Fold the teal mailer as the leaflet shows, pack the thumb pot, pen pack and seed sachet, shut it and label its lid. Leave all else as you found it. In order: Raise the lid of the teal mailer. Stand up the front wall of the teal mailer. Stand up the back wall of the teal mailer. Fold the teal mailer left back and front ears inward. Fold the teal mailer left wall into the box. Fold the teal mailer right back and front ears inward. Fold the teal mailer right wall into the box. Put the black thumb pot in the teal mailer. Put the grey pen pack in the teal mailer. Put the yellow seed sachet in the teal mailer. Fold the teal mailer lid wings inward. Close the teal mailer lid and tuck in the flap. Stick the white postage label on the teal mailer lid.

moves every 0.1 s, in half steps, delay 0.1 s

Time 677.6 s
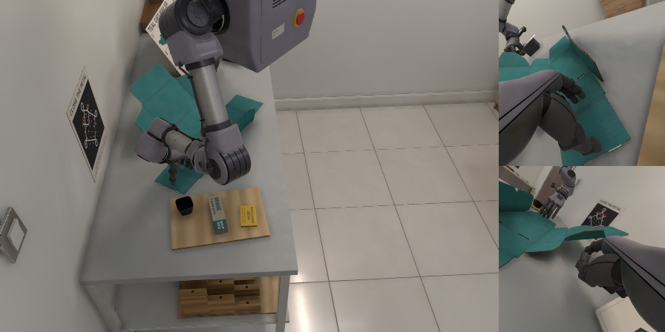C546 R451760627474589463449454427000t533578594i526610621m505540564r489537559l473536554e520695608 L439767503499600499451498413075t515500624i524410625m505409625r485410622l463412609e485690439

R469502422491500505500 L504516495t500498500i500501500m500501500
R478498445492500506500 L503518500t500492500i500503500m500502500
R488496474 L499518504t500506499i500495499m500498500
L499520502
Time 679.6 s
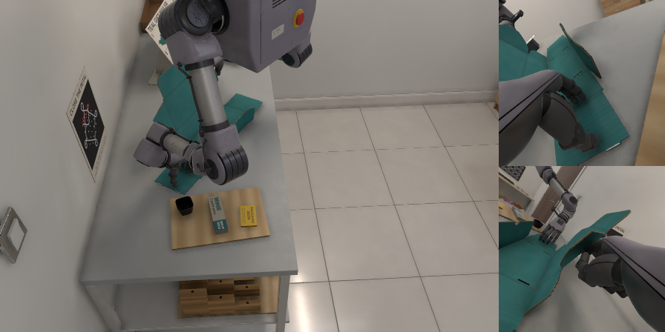C546 R461745601472587459451450429000t533578594i526610621m505540564r489537559l473536554e540703589 L439771502500600500450500414069t516494624i524410625m505412625r485410622l463412609e484691440

R544520445517500486500 Lt497506500i500501500m500490502
R534542445520500485500 Li499507501
R517560452521500484500 Li499509501m500487503
R499570457523500482500i501509498 Li499509501m500485503
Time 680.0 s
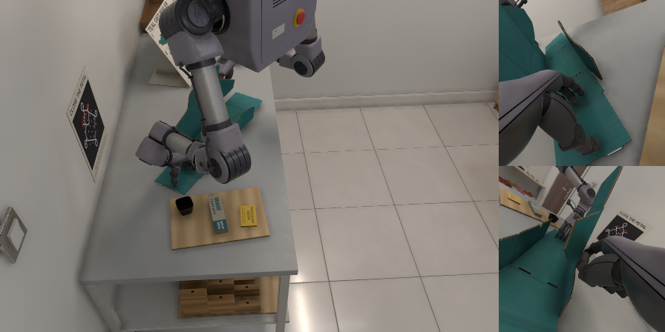C546 R471751592480594472447466423000t533578594i525600624m505540564r489537559l473536554e549704574 L440771503499600500450499413075t515500624i525403624m505416623r485410622l463412609e485691441

R492552469519500487500 Lt497500500i499510501m500483503
R493524481 Lt497497501i499510502m500481504
Ri502521495 Lt497495501i499510502m500480504
Ri501508497 Lt497495500i499510501m500480503
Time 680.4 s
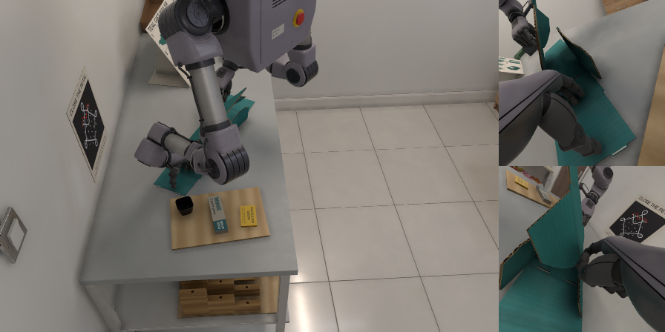C546 R470759587486597481445477420000t533578594i526607623m505540564r489537559l473536554e542705562 L439771503500600500451500413076t515501624i525406625m505415624r485410622l463412609e484691440

Ri501507497 Lt497495500i499511501m500480502
Ri501506497 Lt497494500m500479502
R506502502 Lt497493501i499511501
R509502505 Lt497492501m500478502
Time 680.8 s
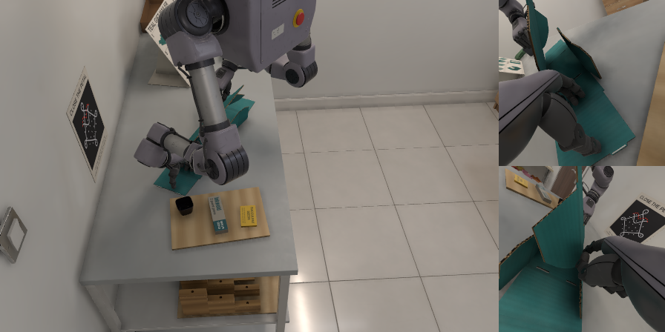C546 R470759587487597482444477420000t533578594i527615619m505540564r489537559l473536554e542705561 L439771503500600501451501413075t515501624i525407625m505414624r485410622l463412609e484691440

Lt497491500i499512500
Ri500498501 Lt497491500i499512500m500477501
Ri500497502 Lt497490500i499512500
Ri500496502 Lm500477501
R503500503i500497501 Lt498490500
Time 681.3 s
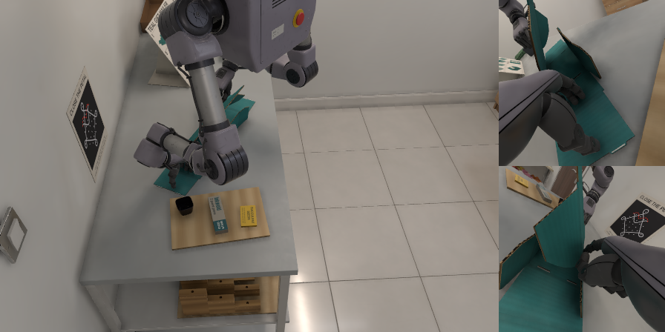C546 R470760587487597482444477420000t533578594i527616619m505540564r489537559l473536554e542705561 L439771502500600501451501413072t514499624i524411625m505412625r485410622l463412609e484691439

R494506500503496497500i500496502
R486512498505492497500i500495502 Lt499490500m500478500
R480516496507490495500
R481516495507490495500i500496501
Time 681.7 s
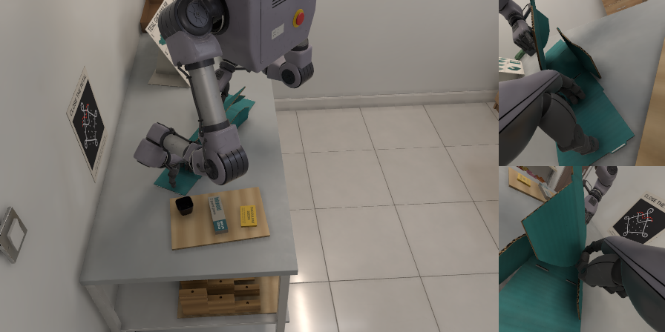C546 R467761586489598483447480418000t533578594i527612621m505540564r489537559l473536554e539705560 L439771502500600501451501413073t513497624i524411625m505409625r485410622l463412609e484691439

R492516491507494495500i500496501 Lt500490501
R507514488509498495500 Li499509501m500490501
R516516490 Lt501489501i499508501m500496501
R515518492507500495500i500498501 Lt501488501m500502502
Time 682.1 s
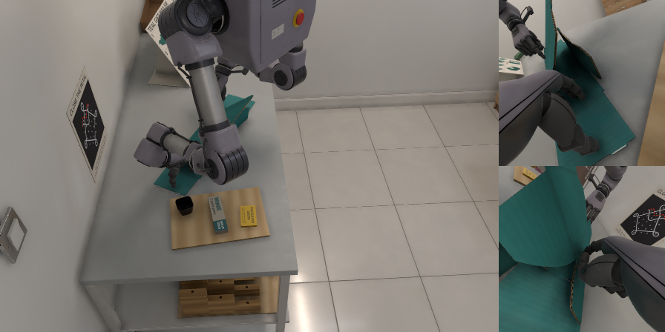C546 R466764584492599488449485415000t533578594i526609621m505540564r489537559l473536554e532704556 L439771503500600501450501413080t513498624i524412625m505394625r485410622l463412609e484691440

R518522491i500497501 Lm500504502
R520526488505498494500i500496502 Lt502487501i499505501m500507502
R522526490 L504530495m500511502
R519522487508496494500i500495502 Lt502486501i500504501m500512502
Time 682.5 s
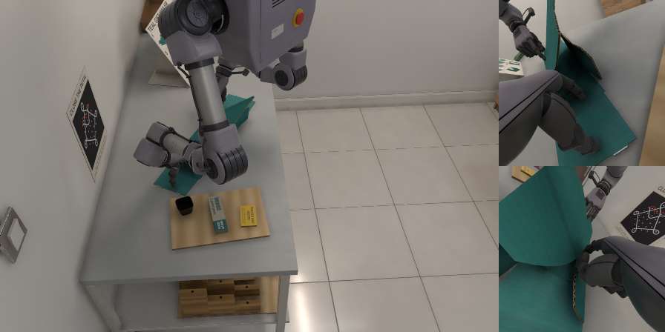C546 R466765584492599488448485416000t533578594i527614619m505540564r489537559l473536554e533704555 L439771503501600501450501414079t514499624i524414626m505396626r485410622l463412609e484691440

R519520487508494494500i499493503 Li500503500m500514501
Lt502485501i500502500m500517501l499497499
Lt502484500i500501500m500519500
Ri499491504 Lm500522500l499496498
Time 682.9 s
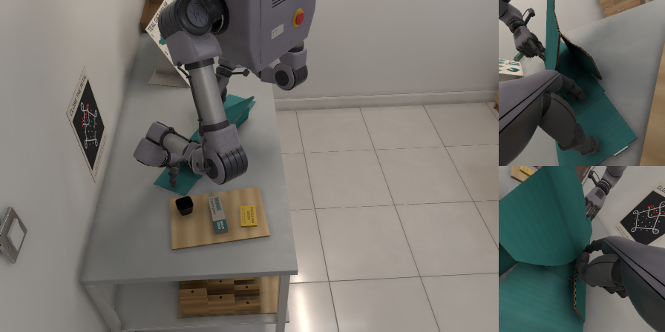C546 R466765584492599488447485416000t533578594i527614619m505540564r489537559l473536554e533704555 L439771503500600501449501414079t514499624i524414626m505397626r485410622l464413610e484691440

Ri499491504 Lt502483500i500499500m500523499l499495498
Ri499490504 Lt503483500m500520499
Ri499489504 Li500499500m500517499
Li500499500l500498499
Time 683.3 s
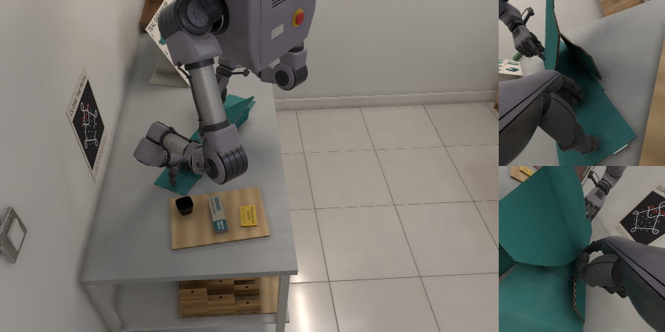C546 R466765584492599487447485416000t533578594i527614620m505540564r489537559l473536554e533704555 L439771503500600500449500414066t515496624i524412625m505418624r485410622l463411609e484691440

Ri499488504 Li500500501m500502500
Ri499488504 Li500500501m500497501
Ri499487504 Lm500494501
Lm500492501l499497499
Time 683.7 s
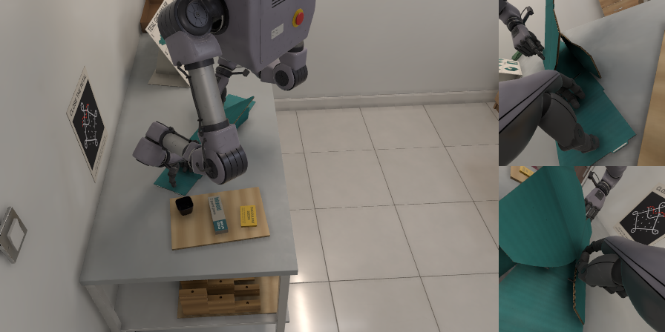C546 R466765584492599487447485416000t533578594i527612620m505540564r489537559l473536554e533704555 L439771503500600499449500414064t515495624i524411625m505422624r485410622l464413610e484691440

Ri499487504 Lm500490501
Lt502488501m500489502
Ri499487505 Lm500489502
Ri499486505 Lm500489502
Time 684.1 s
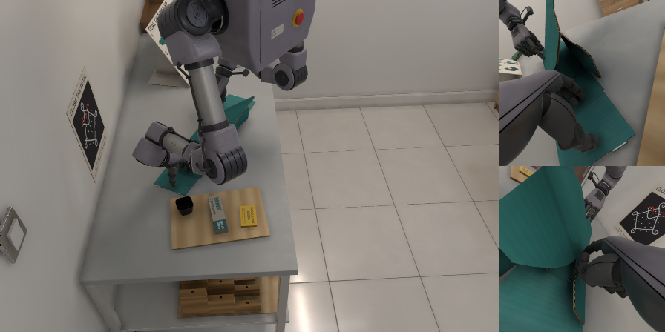C546 R467766583492599487448485416000t533578594i527611621m505540564r489537559l473536554e533704555 L439771502500600499449499414066t515494624i524409625m505417624r485410622l463412609e484691440

Lt503490500i500502501m500489501
Ri499489503 Lt503491500m500487501
Lm500487501
Lt503492500i500502501m500489501
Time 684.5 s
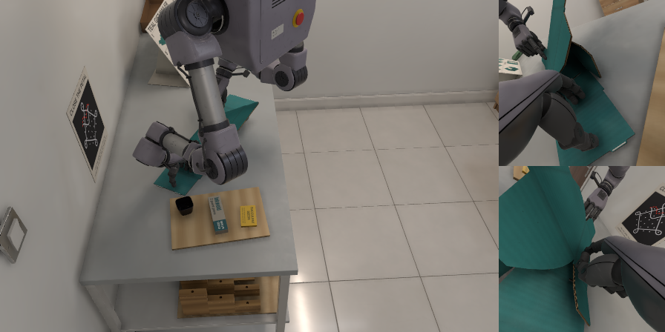C546 R467766583492599488448485416000t533578594i526610622m505540564r489537559l473536554e533704555 L439771502500600500449500414068t515493625i524410625m505411624r485410622l463412609e484691440

Ri499489503
Lt503493501i500503501m500492502
hold
Lt503494501
